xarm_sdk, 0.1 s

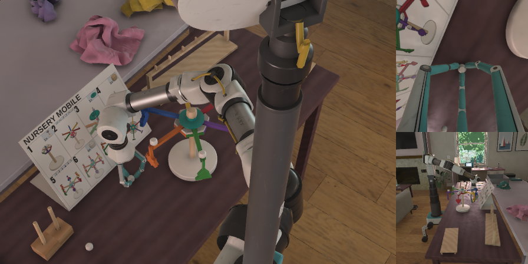R 565 -345 15, -5 -7 -100, -99 14 4, 18, tips 0 -15 199, 13 8 199, -13 8 199. Base. Camera -153 409 1574, 32 -52 -79, -86 -51 -1
arm.set_servo_cartesian([565.4, -344.7, 14.9, 177.8, -4.4, -97.8])
arm.set_gripper_position(86)
arm.move_thumb(0.0, -15.0, 198.8)
arm.move_index(13.1, 7.5, 199.0)
arm.move_middle(-13.4, 7.9, 198.5)
base.move(0.0, 0.0, 0.0)

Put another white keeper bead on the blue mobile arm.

arm.set_servo_cartesian([566.3, -343.4, 22.3, 177.8, -4.4, -97.8])
arm.set_gripper_position(13)
arm.move_thumb(0.0, -7.5, 196.5)
arm.move_index(3.5, 1.7, 195.7)
arm.move_middle(-4.3, 3.0, 195.6)
base.move(0.1, 0.0, 0.0)
